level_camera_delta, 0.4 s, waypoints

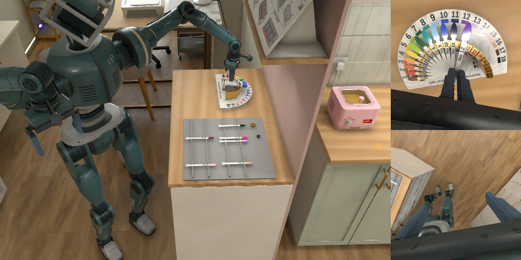R -381 685 707, 0 100 0, -68 0 -73, 110. L 185 1086 1583, 0 100 0, -38 0 -92, 7. Base. Camera 1191, -1 68 73, 100 1 0

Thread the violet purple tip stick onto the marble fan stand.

R500500500 L500504501500500500493 B500500500
